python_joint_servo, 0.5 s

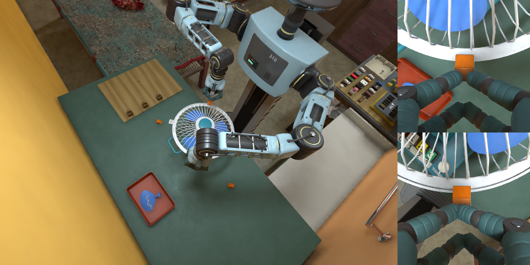R joints 103 32 -94 125 101 -86 143, 331 -52 243, 0 0 -100, 63 -78 0, 0, tips 18 -9 129, 19 0 126, -19 5 131, -19 -4 130. L joints 96 29 -93 68 95 -89 -10, 585 167 238, 3 -3 -100, -65 76 -4, 2, tips 18 10 129, 19 -9 129, -19 -5 128, -19 5 128. Torso joints 716. Base. Camera 776 299 971, -34 -28 -89, -79 60 11
right.servo_j([1.793, 0.557, -1.633, 2.176, 1.757, -1.510, 2.496])
right.gripper.move(0.000)
right.move_thumb(0.018, -0.009, 0.129)
right.move_index(0.019, 0.000, 0.126)
right.move_middle(-0.019, 0.005, 0.131)
right.move_ring(-0.019, -0.004, 0.130)
left.servo_j([1.670, 0.504, -1.623, 1.185, 1.659, -1.556, -0.180])
left.gripper.move(0.002)
left.move_thumb(0.018, 0.010, 0.129)
left.move_index(0.019, -0.009, 0.129)
left.move_middle(-0.019, -0.005, 0.128)
left.move_ring(-0.019, 0.005, 0.128)
torso.move(0.716)
base.move(0.000, 0.000, 0.000)

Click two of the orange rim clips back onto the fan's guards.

right.servo_j([1.795, 0.554, -1.632, 2.176, 1.761, -1.513, 2.499])
right.gripper.move(0.030)
right.move_thumb(0.018, -0.023, 0.131)
right.move_index(0.019, 0.024, 0.131)
right.move_middle(-0.019, 0.023, 0.131)
right.move_ring(-0.019, -0.024, 0.131)
left.servo_j([1.668, 0.505, -1.626, 1.191, 1.653, -1.551, -0.177])
left.gripper.move(0.000)
left.move_thumb(0.018, -0.017, 0.112)
left.move_index(0.019, 0.030, 0.097)
left.move_middle(-0.019, 0.029, 0.098)
left.move_ring(-0.019, -0.030, 0.098)
